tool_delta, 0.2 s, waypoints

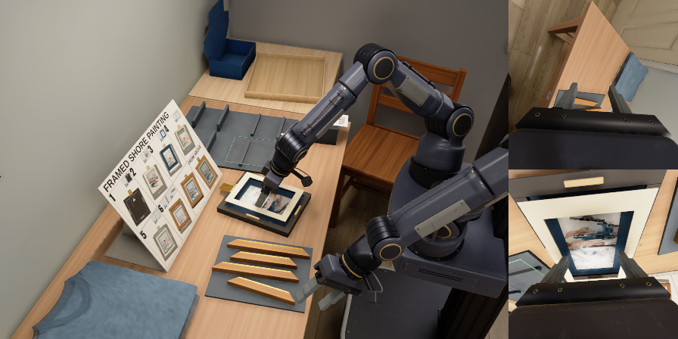R 46 1024 1093, -31 94 15, -44 0 -90, 94. L 136 903 621, -58 81 -10, -79 -59 -14, 59. Base. Camera 1080, 1 65 76, 100 -1 0

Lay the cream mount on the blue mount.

R504499515500500500502 L500500500500500500500 B500500500
